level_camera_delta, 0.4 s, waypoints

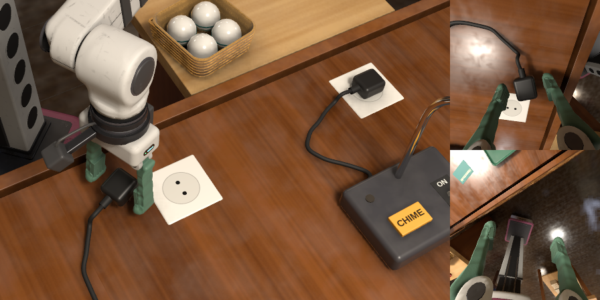R -597 486 407, 0 100 0, -97 0 24, 100. L -91 753 476, -6 100 -7, -81 -1 58, 64. Camera 793, 5 81 58, 100 -6 0

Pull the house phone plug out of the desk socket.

R500500500 L502467502502500498500
